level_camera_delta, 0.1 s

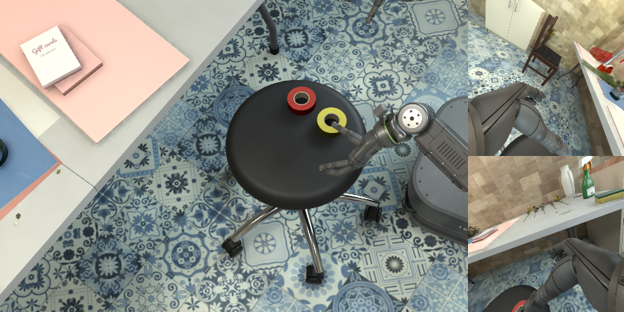R 173 1475 1132, -74 49 -47, -51 5 86, 81, tips 13 -10 103, 18 89 104, 3 90 105, -11 90 102, -24 88 86. L 72 1383 686, -82 38 44, 30 -37 88, 81, tips 13 10 103, 18 -89 104, 3 -89 105, -11 -90 102, -24 -88 86. Camera 2308, -9 90 44, 99 10 0

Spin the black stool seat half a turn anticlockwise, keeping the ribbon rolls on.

R500488501500500500500 L501488500500500500500
